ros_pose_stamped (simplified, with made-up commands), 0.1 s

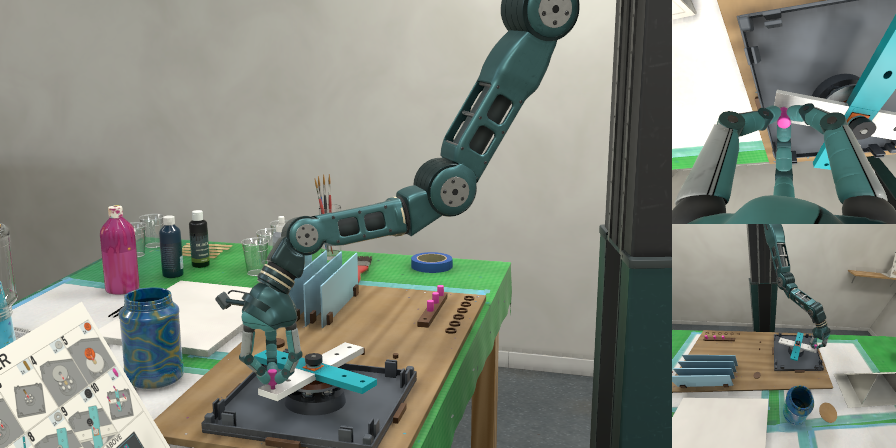R 541 188 118, 0 0 -100, -79 -61 0, 10, tips 0 -13 152, 11 6 152, -11 7 152. Base. Camera 333 1608 753, 6 -97 -25, -100 -6 -3
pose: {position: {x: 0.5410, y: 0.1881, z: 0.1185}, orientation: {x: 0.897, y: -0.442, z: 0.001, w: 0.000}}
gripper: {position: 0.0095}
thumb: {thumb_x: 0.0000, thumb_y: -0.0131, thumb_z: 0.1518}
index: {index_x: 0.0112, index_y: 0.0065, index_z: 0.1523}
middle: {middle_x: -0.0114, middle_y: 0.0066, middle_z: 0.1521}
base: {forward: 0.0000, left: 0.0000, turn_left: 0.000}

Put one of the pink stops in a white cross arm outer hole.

pose: {position: {x: 0.5410, y: 0.1881, z: 0.1135}, orientation: {x: 0.897, y: -0.441, z: 0.001, w: 0.000}}
gripper: {position: 0.0000}
thumb: {thumb_x: 0.0000, thumb_y: 0.0020, thumb_z: 0.1435}
index: {index_x: -0.0082, index_y: -0.0052, index_z: 0.1389}
middle: {middle_x: 0.0080, middle_y: -0.0050, middle_z: 0.1388}
base: {forward: -0.0001, left: 0.0000, turn_left: 0.000}
